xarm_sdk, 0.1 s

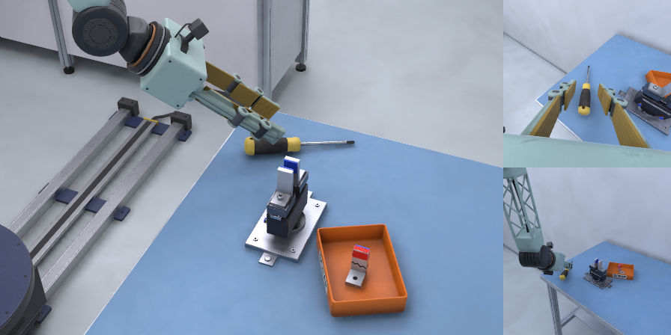R 850 158 76, 66 39 -64, 51 -86 -1, 60. Camera 1260 -827 881, -31 69 -65, 92 40 -1
arm.set_servo_cartesian([849.7, 157.9, 76.1, -179.4, -50.4, 29.9])
arm.set_gripper_position(289)

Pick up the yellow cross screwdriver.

arm.set_servo_cartesian([850.3, 157.6, 76.8, -180.1, -50.2, 30.7])
